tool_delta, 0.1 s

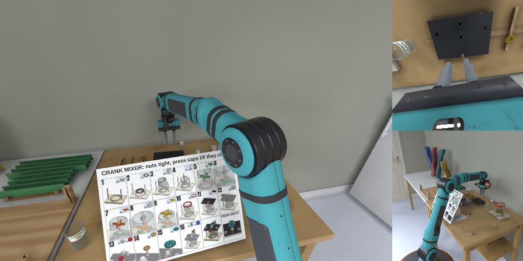R -143 494 820, 1 100 0, -97 1 -24, 28. Base. Camera 1393, 0 47 88, 100 1 0

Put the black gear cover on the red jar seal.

R498514516499499512500 B500500500
